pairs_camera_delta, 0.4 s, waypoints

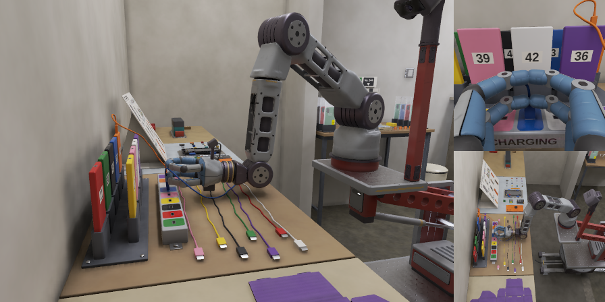R -161 52 836, -97 -3 -24, -23 -21 95, 0, tips 18 -5 131, 18 4 132, -18 7 131, -18 -8 131. Base. Camera 310, 0 -98 -21

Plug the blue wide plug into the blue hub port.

position x=+0 y=+1 z=+0 rotation rx=-0.1 ry=+0.1 rz=-0.4 thumb thumb_x=+0 thumb_y=+11 thumb_z=-8 index index_x=+0 index_y=-17 index_z=-12 middle middle_x=+0 middle_y=-15 middle_z=-10 ring ring_x=+0 ring_y=+14 ring_z=-9 | base forward=+0 left=+0 turn_left=+0.0
